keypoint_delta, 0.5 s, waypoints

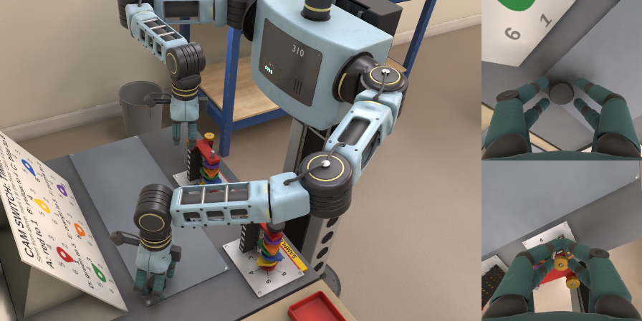R -73 747 924, 0 100 0, -11 0 99, 0, tips 19 -5 129, 19 5 130, -19 16 131, -19 -18 130. L -97 858 588, 0 100 0, 22 0 98, 38, tips 19 27 131, 19 -27 131, -19 -28 131, -19 28 131. Camera 887, 6 65 75, 100 -9 0

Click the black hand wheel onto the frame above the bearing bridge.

R499499501498501497502501506t500519489i500471480m500467480r500533482 L500500500i500501500m500500500r500500500
